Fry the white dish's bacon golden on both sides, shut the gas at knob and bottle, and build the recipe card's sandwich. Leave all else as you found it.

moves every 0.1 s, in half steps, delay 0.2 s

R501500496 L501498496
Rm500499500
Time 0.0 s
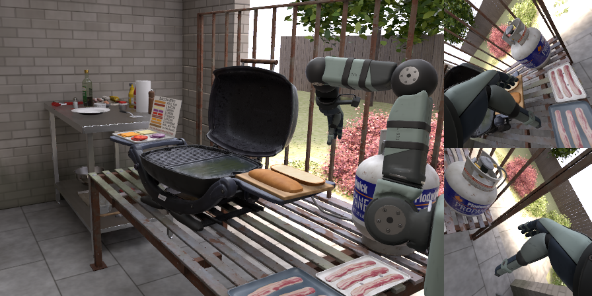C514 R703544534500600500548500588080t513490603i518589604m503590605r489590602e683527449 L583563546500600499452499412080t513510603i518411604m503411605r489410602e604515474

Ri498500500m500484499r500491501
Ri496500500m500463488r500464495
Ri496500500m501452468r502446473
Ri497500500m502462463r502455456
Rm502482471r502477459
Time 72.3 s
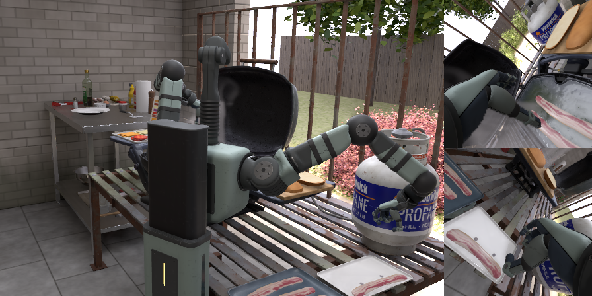C514 R637650565500600500450500587031t513509591i513569592m505536562r492534555e605561546 L485583699517598505405517474080t513510603i518411604m503411605r489410602e455524634

R499604506500506498500
R499600504
R498580502502504500500
R498556502
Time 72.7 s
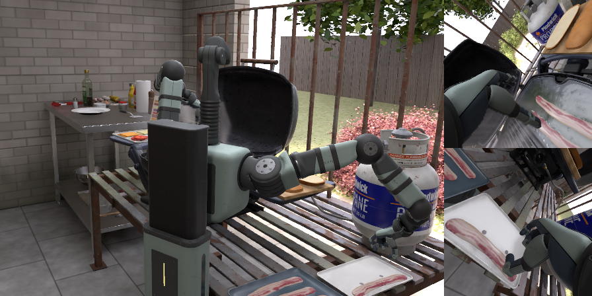C514 R637670566500600499453500588031t513509591i513569592m505536562r492534555e610576547 L485583699517598505405517474080t513510603i518411604m503411605r489410602e455524634

R498526502
R498506500
hold
hold
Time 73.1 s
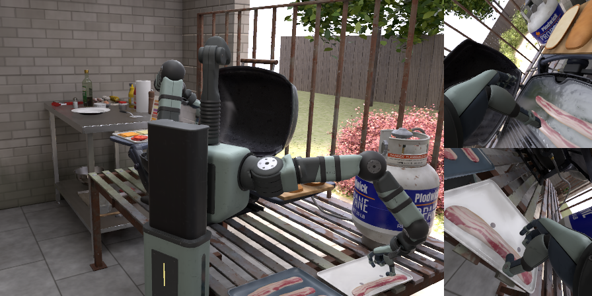C514 R638681566500600500454500589031t513509591i513569592m505536562r492534555e611583546 L485583699517598505405517474080t513510603i518411604m503411605r489410602e455524634

hold
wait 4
R498514500
R498530502
R498536502
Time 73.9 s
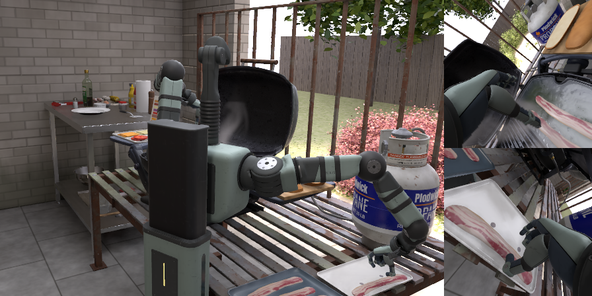C514 R638682566500600500454500589031t513509591i513569592m505536562r492534555e612584546 L485583699517598505405517474080t513510603i518411604m503411605r489410602e455524634

R498536500
R498530498
R498520498
R498508500
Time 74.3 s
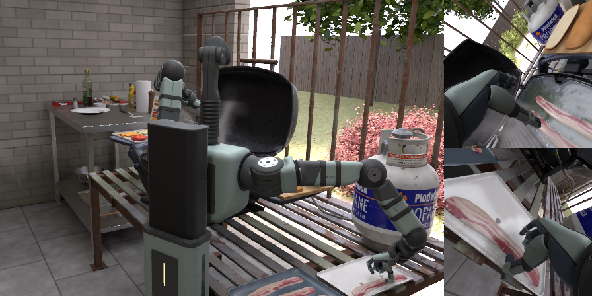C514 R638689567500600500454500589031t513509591i513569592m505536562r492534555e612591545 L485583699517598505405517474080t513510603i518411604m503411605r489410602e455524634

hold
R498500500
hold
hold
hold
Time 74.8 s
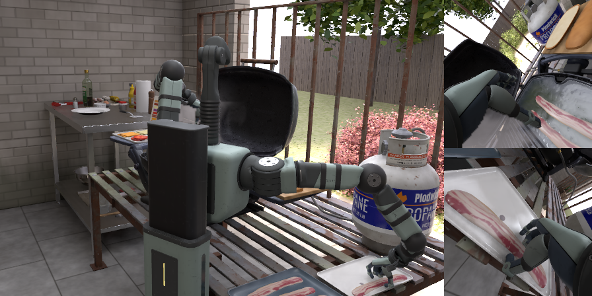C514 R638691567500600500454500589031t513509591i513569592m505536562r492534555e612592545 L485583699517598505405518474080t513510603i518411604m503411605r489410602e455524634

R498502500
R498506500
R498498498
hold
hold
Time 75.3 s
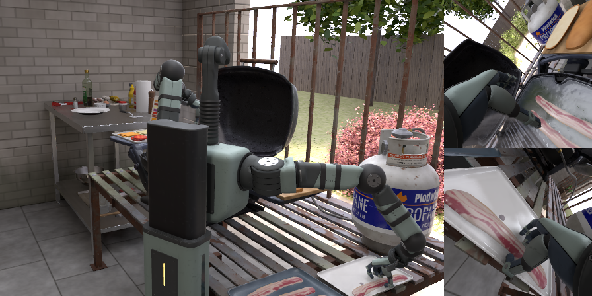C514 R638691567500600500454500589031t513509591i513569592m505536562r492534555e612592545 L485583700517598505405518474080t513510603i518411604m503411605r489410602e455524634

hold
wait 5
R496500501
R494500503
R495500505
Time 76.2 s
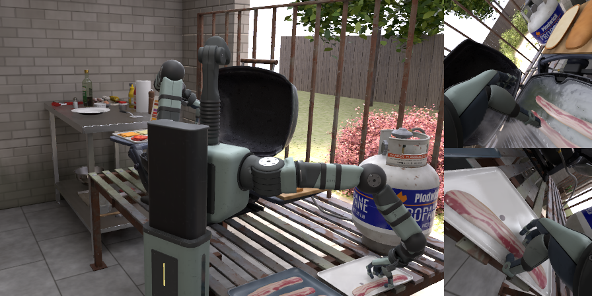C514 R638691567500600500454500589031t513509591i513569592m505536562r492534555e612592545 L485583699517598505405517474080t513510603i518411604m503411605r489410602e455524634

R497498505500500500500
hold
hold
hold
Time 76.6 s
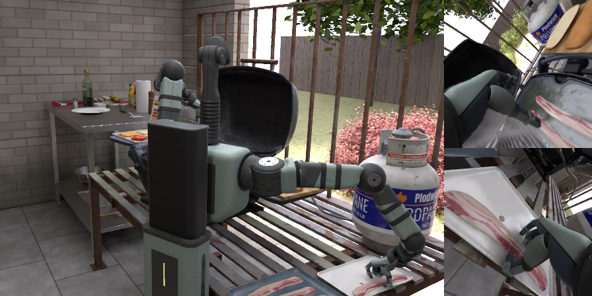C514 R637692568500600500454500589031t513509591i513569592m505536562r492534555e612592546 L485583699517598505405517474080t513510603i518411604m503411605r489410602e455524634

hold
R498500500
hold
R498500498
R498500498
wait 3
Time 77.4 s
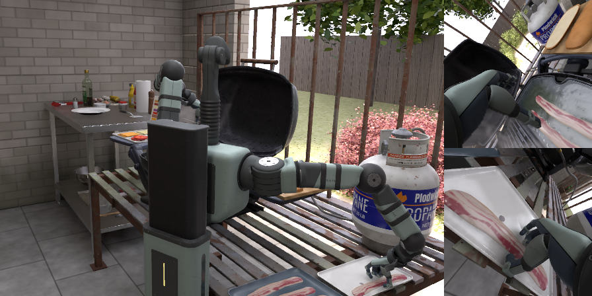C514 R637692568500600500454500589031t513509591i513569592m505536562r492534555e612592546 L485583699517598505405517474080t513510603i518411604m503411605r489410602e455524634

hold
hold
R498500500
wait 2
R498500498t500501500i500498500
Rt501505500i501495500
hold
Ri501495500
Rt500504500i500495500
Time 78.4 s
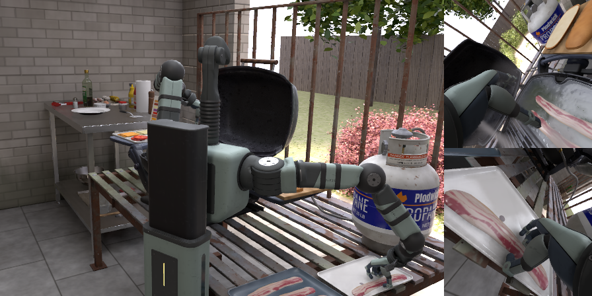C514 R637692568500600500454500589026t513512591i514565592m505536562r492534555e612592546 L485583699517598505405517474080t513510603i518411604m503411605r489410602e455524634

Rt500504500i500495500
Ri500495500
Rt500500499i500499499
Rt500503499i500497499m500500498r500500498
Rm500500497
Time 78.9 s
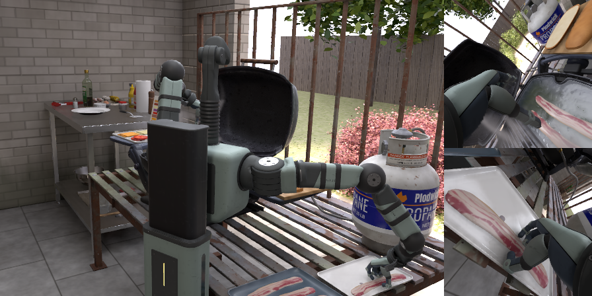C514 R637692568500600500454500589022t513514591i514561592m505536562r492534555e612592546 L485583699517598505405518474080t513510603i518411604m503411605r489410602e455524634

Rt500504499i500496499r500500497
Rm500500497
R498500500i501495499m500500497r500500498
Rr500500498
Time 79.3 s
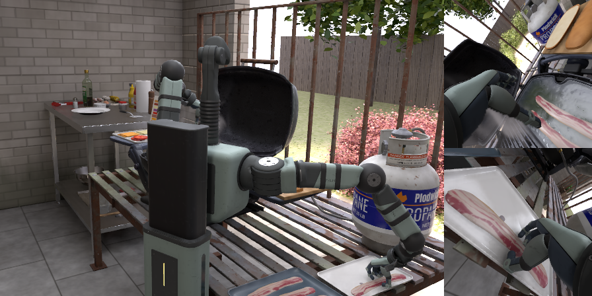C514 R637692568500600500454500589022t513515591i514561591m505536559r492534553e612592546 L485583699517598505405518474080t513510603i518411604m503411605r489410602e455524634

Rm500500497r500500498
R498496500
R498488500t500503499r500501498
R496476501
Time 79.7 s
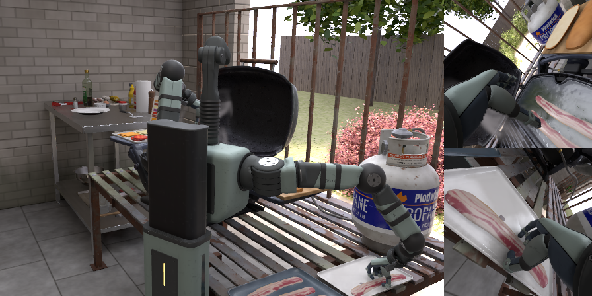C514 R637691568500600500454500589021t513515591i514561592m505537555r492534550e612592546 L485583699517598505405517474080t513510603i518411604m503411605r489410602e455524634

R492458501
R487440504m500501499r500501499
R477422508
R469408509
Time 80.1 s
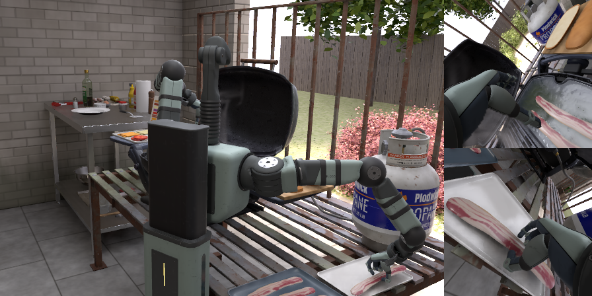C514 R636684568500600500454500589020t514516591i514560592m505537555r492535549e612584548 L485583699517598505405517474080t513510603i518411604m503411605r489410602e455524634

R465400510t500504499i500494498
R465398510
R465400510
R465402510
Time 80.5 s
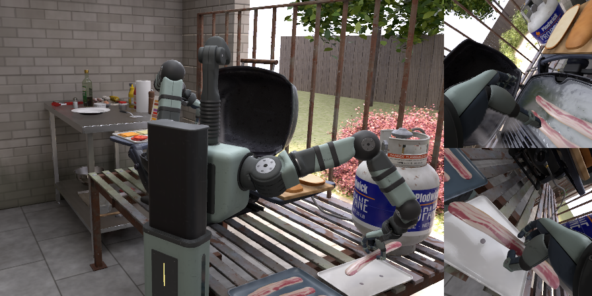C514 R629663570500600500454500589020t514516591i514560592m505538554r492536548e606564554 L485583700517598505405517474080t513510603i518411604m503411605r489410602e455524634

R465402510
R465402510
R465400510
R465400510
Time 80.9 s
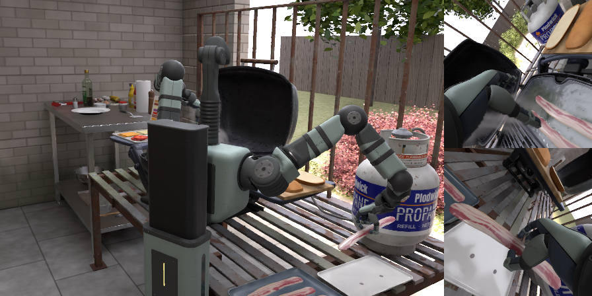C514 R622642573500600500454500589019t514517591i514559591m505538554r492536548e595547558 L485583699517598505405517474080t513510603i518411604m503411605r489410602e455524634

R465400510
R465402512
R466404516498502500500
R470408527498506500500
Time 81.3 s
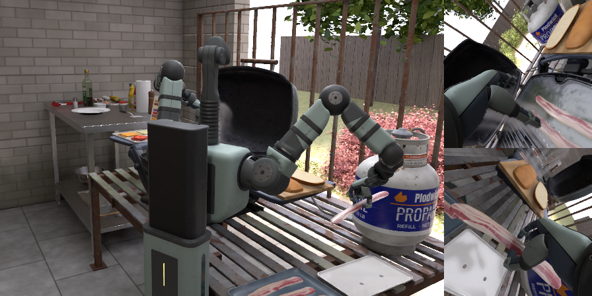C514 R615620575500600500454500589019t514517591i514558591m505538554r492536548e581533558 L485583700517598505405517474080t513510603i518411604m503411605r489410602e455524634

R483426554500512500500
R497450578502520502500
R510476594502524502500
R519494598500528500500
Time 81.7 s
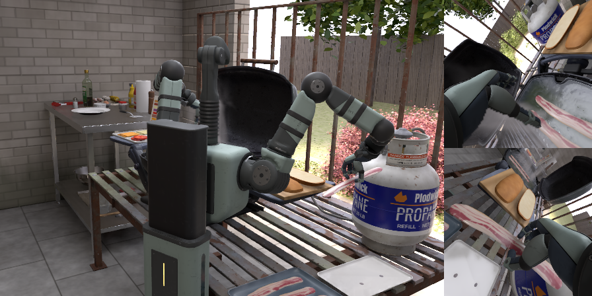C514 R611604586500600500462500593018t514517591i514558591m505538554r492536548e569527558 L485583699517598505405518474080t513510603i518411604m503411605r489410602e455524634

R519500600500528500500
R518500594502526500500
R515500575502522500500
R509500553502516500500
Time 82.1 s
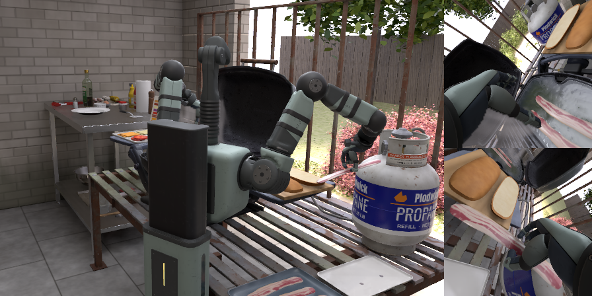C514 R616603610499600499484501599018t514517591i514558591m505538554r492536548e568528567 L485583700517598505405518474080t513510603i518411604m503411605r489410602e455524634

R504500526
R501500506
hold
hold
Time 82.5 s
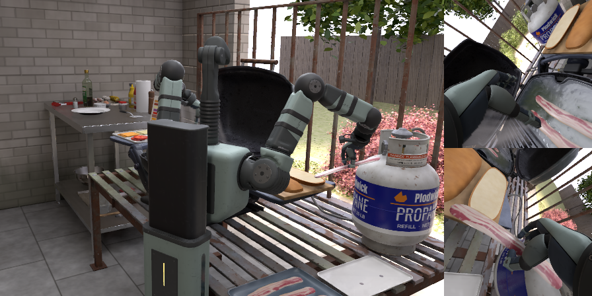C514 R617603615499600500489500599018t514517591i514558591m505538554r492536548e568529570 L485583700517598505405518474080t513510603i518411604m503411605r489410602e455524634

Rt500504499i501495499
hold
R500498498
R501498496
hold
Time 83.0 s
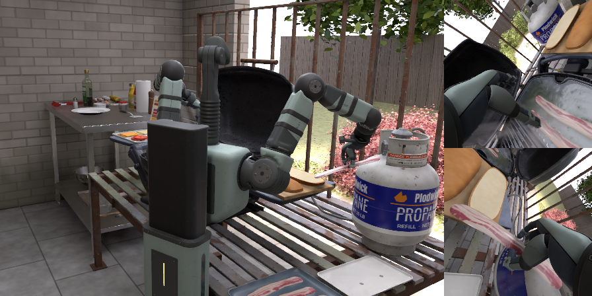C514 R617603615500600500489500599018t514517591i514558592m505538554r492536548e568529570 L485583700517598505405518474080t513510603i518411604m503411605r489410602e455524634

hold
hold
B500502503
B499509512
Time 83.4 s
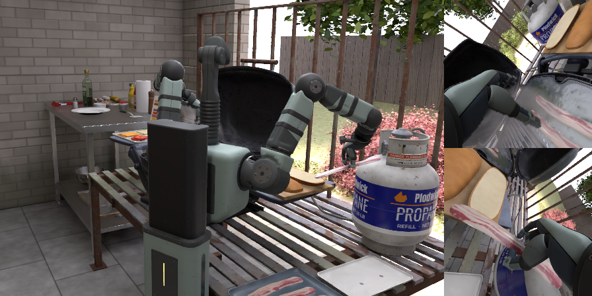C514 R617603615500600500489500599018t514518591i514558592m505538554r492536548e568529570 L485583700517598505405518474080t513510603i518411604m503411605r489410602e455524634

B497519526
B495529539
R487494504 B493538551
B492545560
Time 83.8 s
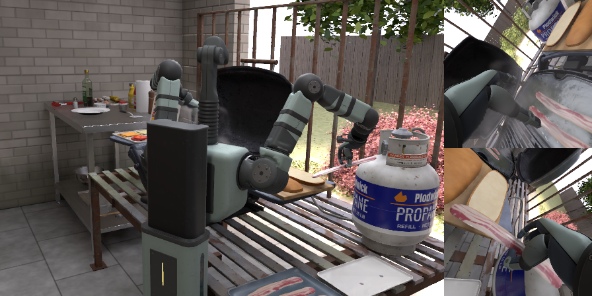C514 R611604624499600500483500599018t514518591i514558592m505538554r492536548e561529579 L474583701516599506406517469080t513510603i518411604m503411605r489410602e444524635

B491550567
B490554572
B489555575
B489555574
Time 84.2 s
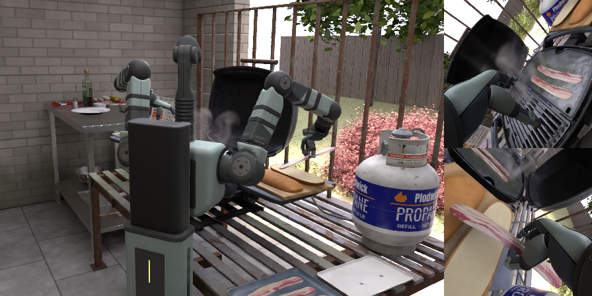C514 R577604654500600500465500594018t514518591i514558592m505538554r492536548e537529602 L429583705515598508414517452080t513510603i518411604m503411605r489410602e411523633

B489553571
B490548566
B492542558
B494535548
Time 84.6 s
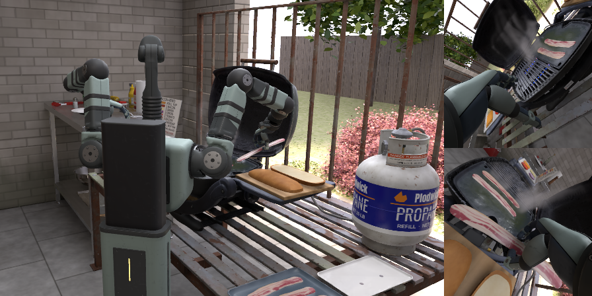C514 R527603683500600500443500582017t514518591i514558592m505538554r492536548e506529620 L371583696513598512429518432080t513510603i518411604m503411605r489410602e376523624

B495527536
B497518524
B499507510
hold
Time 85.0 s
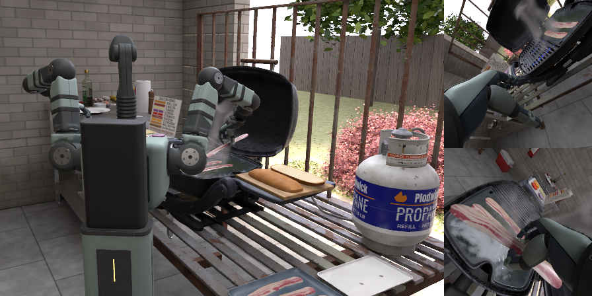C514 R503603692500600500435500576017t514518591i514558592m505538554r492536548e488529628 L346583688512598513436518425080t513510603i518411604m503411605r489410602e359523616

hold
hold
hold
hold
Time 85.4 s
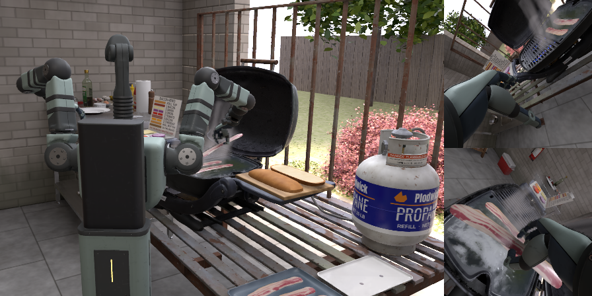C514 R503604693499600500434500575017t514518591i514558592m505538554r492536548e488529628 L346583687511598513437517424080t513510603i518411604m503411605r489410602e359524616

hold
hold
hold
R500520498
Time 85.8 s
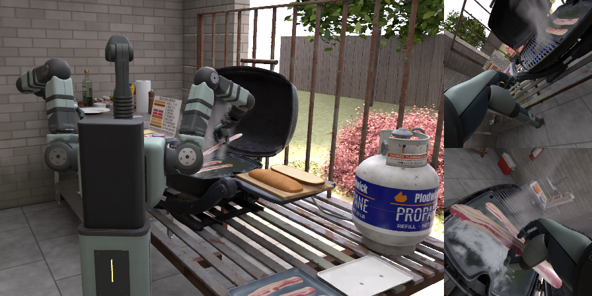C514 R502603693500600500434500575017t514518591i514558592m505538554r492536548e488529628 L345583687511598513437518424080t513510603i518411604m503411605r489410602e358524616

R498544498500502500500
R496568501500504500500
R494584503
R496586501502502500500
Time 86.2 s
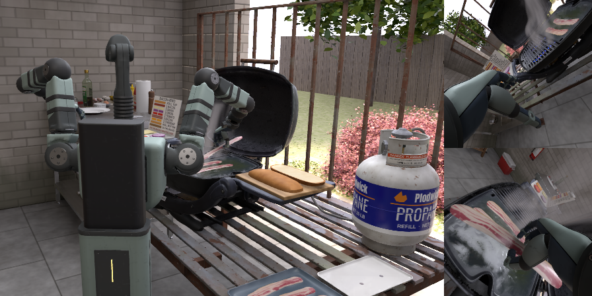C514 R502612693500600500435500576017t514518591i514558592m505538554r492536548e487531632 L345583687511598514437518424080t513510603i518411604m503411605r489410602e358524616

R498578498
R498560498500502500500
R500542498500502500500
R500532498
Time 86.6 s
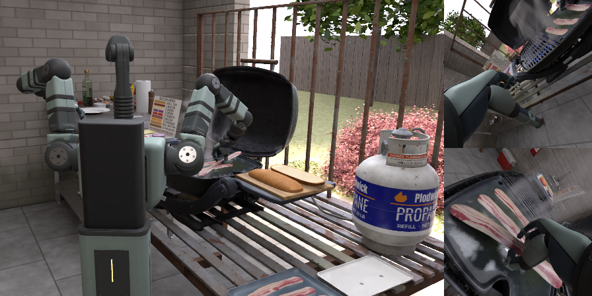C514 R501629694500600500436500577017t514518591i514558592m505538554r492536548e489537640 L345583687511598513437517424080t513510603i518411604m503411605r489410602e358524616

R500526498
R500516498
hold
hold
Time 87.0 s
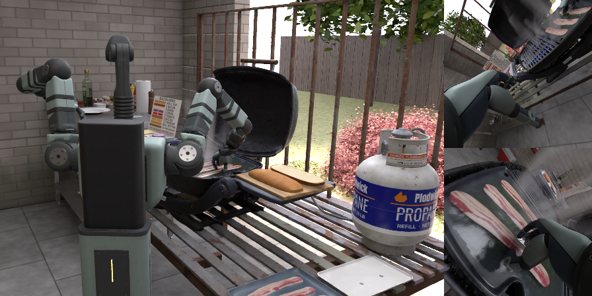C514 R501635694500600500436500577017t514518591i514558592m505538554r492536548e490540643 L345583687511598513437518424080t513510603i518411604m503411605r489410602e358523616

Ri500496498
Rt500501500i500499500
Rt500499500i500501500
hold
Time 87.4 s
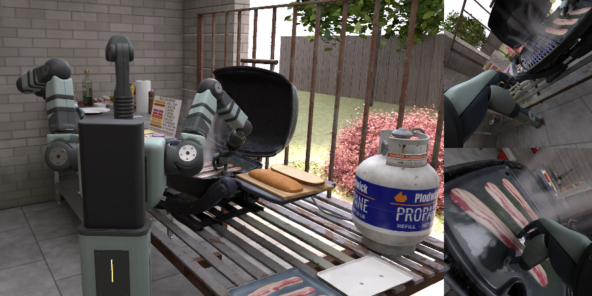C514 R501635694500600500436500577017t514518591i514558592m505538554r492536548e490540643 L345583687511598513437518424080t513510603i518411604m503411605r489410602e358523616

Rt500498500i500501500
Rt500498500i500502500
Rt500496500i500504500
Rt498494500i499508500m500499502r500499502
Rt499492501i499509500m500499505r500499504
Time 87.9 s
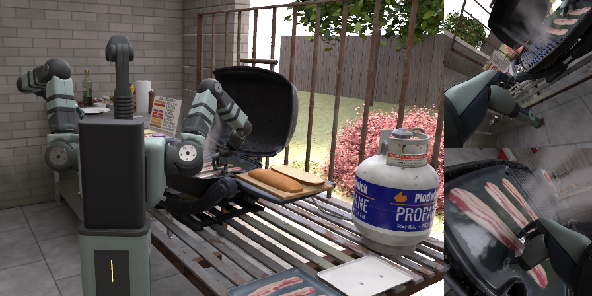C514 R501635694500600500436500577020t514516591i514560592m505538554r492536548e490540643 L345583687511598513437518424080t513510603i518411604m503411605r489410602e358524616

Rt499495500m500499506r500499505
Rm500500505r500499504
Rt500500499m500500504r500499503
Rr500499502
